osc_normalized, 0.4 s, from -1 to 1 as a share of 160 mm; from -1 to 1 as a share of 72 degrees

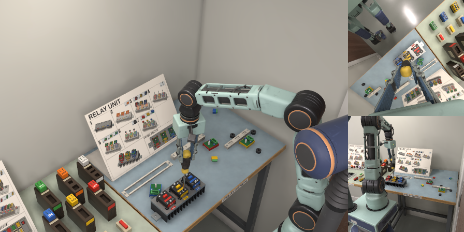R 453 150 271, 2 -2 -100, 33 95 -1, 31. Base. Camera -337 883 1382, 58 -49 -65, -62 -78 4

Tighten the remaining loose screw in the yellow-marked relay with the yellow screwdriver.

[-0.013, -0.009, -0.003, 0.000, -0.001, -0.536, 0.68, 0.000, 0.000, 0.000]
